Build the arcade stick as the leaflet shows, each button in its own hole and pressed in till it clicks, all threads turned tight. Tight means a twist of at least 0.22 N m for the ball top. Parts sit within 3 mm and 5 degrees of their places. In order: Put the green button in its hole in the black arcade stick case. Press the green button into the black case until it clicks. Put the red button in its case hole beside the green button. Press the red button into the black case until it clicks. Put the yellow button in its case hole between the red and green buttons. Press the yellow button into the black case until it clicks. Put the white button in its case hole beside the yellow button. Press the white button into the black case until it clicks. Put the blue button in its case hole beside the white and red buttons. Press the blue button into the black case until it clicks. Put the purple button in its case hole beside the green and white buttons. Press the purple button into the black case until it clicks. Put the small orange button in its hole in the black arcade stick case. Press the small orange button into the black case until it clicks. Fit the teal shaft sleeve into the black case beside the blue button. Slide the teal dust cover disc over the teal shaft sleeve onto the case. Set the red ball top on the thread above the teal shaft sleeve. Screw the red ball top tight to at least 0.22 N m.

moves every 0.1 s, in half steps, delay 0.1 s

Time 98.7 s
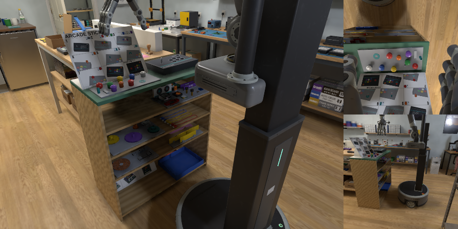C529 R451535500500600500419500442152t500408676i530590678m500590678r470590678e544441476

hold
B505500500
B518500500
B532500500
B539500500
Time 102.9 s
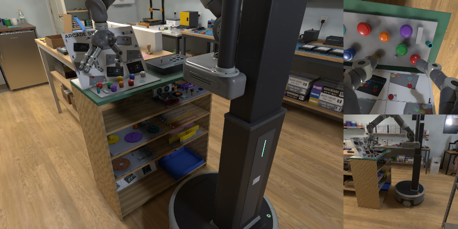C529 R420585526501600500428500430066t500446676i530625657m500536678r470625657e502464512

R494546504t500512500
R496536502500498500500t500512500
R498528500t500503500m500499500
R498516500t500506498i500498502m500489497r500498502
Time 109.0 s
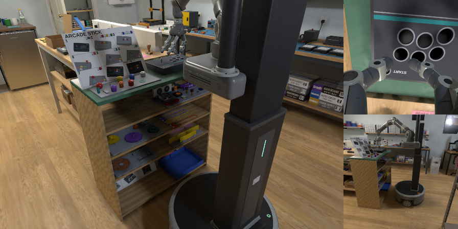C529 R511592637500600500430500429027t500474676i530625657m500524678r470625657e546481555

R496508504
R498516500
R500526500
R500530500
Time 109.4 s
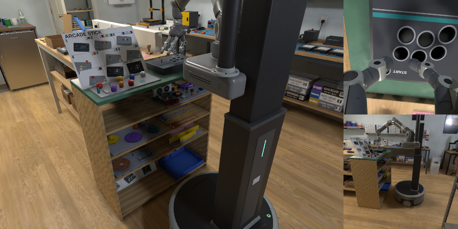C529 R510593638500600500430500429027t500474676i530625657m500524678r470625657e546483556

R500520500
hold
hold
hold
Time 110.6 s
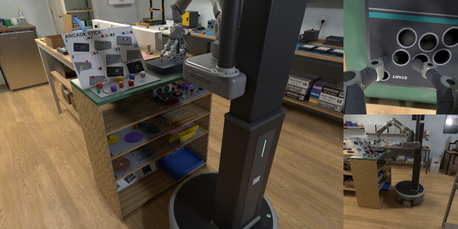C529 R510598638500600500430500429038t500468676i530625657m500530678r470625657e546484557

hold
R502498500
R508488504
R515478513
R525482522
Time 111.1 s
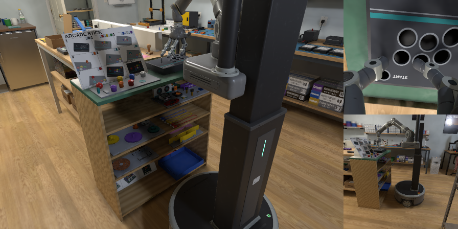C529 R511597638500600500430500429043t500466676i530625657m500532678r470625657e546484557

R530494526
R523508517
R508516506
R498522498
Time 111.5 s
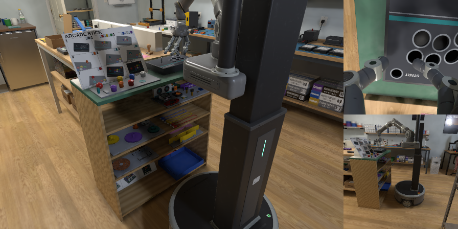C529 R516595643500600500430500429043t500466676i530625657m500532678r470625657e548486558

R498522498
R500514500
hold
R500504500
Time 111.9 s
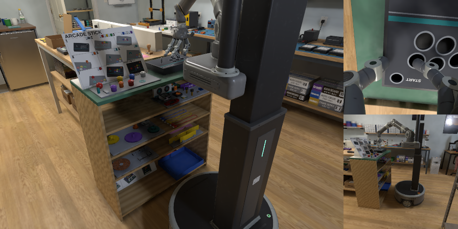C529 R516598642500600500430501429042t500467675i530625657m500532678r470625657e548488559

hold
R500498498t500498501
R493474490
R482450475
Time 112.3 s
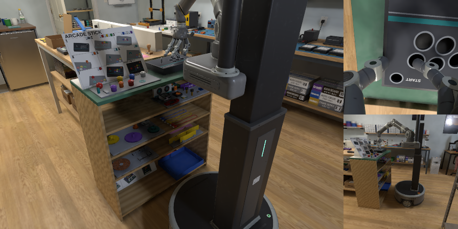C529 R516598642501600500430501429043t500466676i530625657m500532678r470625657e548487559

R461444449
R444458428t500501500
R435470420
R433476418
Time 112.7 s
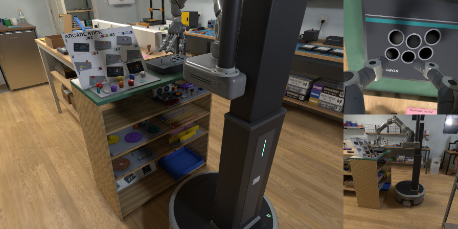C529 R506588630500600501430501429043t500465676i530625657m500532678r470625657e546476551

R435480418
R435484418
R433488418
R433490416
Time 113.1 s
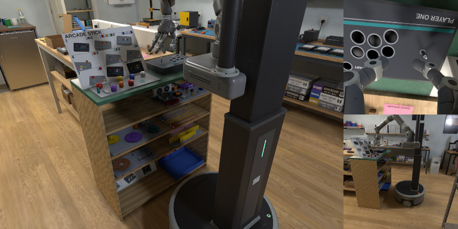C529 R492584612500600501430501429043t500466676i530625657m500532678r470625657e541467542

R435492416
R435494416
R433496416
R433496416
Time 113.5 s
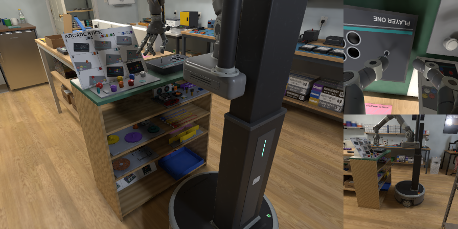C529 R477582593500600501430501429043t500466676i530625657m500532678r470625657e535461533

R435498416
R435498416
R433502416
R433502416
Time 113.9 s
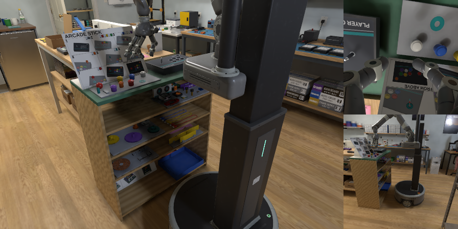C529 R462582574500600500430501429043t500466676i530625657m500532678r470625657e529458526

R433504416
R435506416
R435508416
R433510418
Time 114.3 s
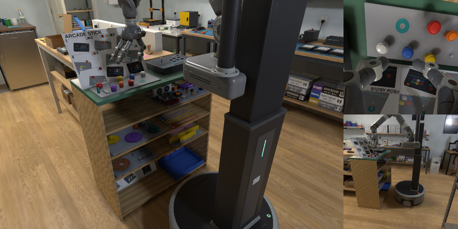C529 R447583556501600500430501429043t500466676i530625657m500532678r470625657e521458521

R433512418
R435516418
R441518424
R448520433
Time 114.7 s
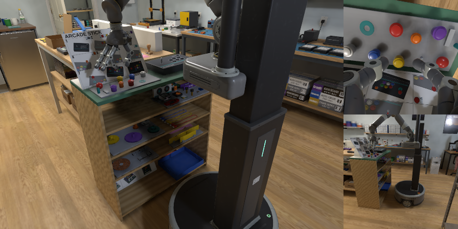C529 R432586538501600500430501429043t500466676i530625657m500532678r470625657e511460516

R461518447
R472516464
R485508483
hold
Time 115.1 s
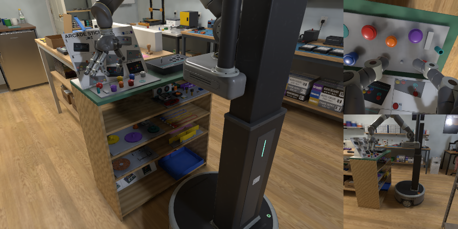C529 R424590527501600500430501429043t500466676i530625657m500532678r470625657e504464513

hold
hold
R500500498
R506490498
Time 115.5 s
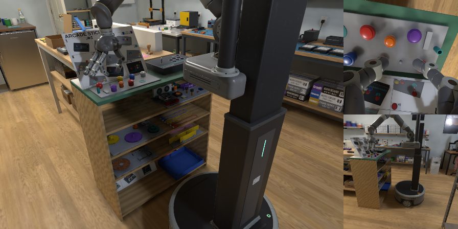C529 R424590527500600500430500429043t500466676i530625657m500532678r470625657e503464513

R518472499
R538452502498502498500
R562440502496504496500
R580440503494506496500
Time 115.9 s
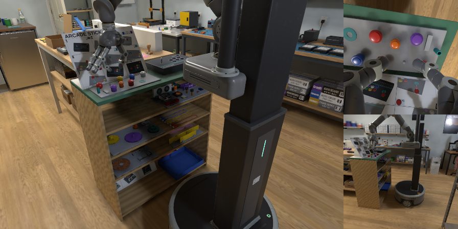C529 R430582527501600499429500429043t500466676i530625657m500532678r470625657e508460512

R592448504492506494500
R598456506493506492500
R598460506493504492500
R598458504493504492500
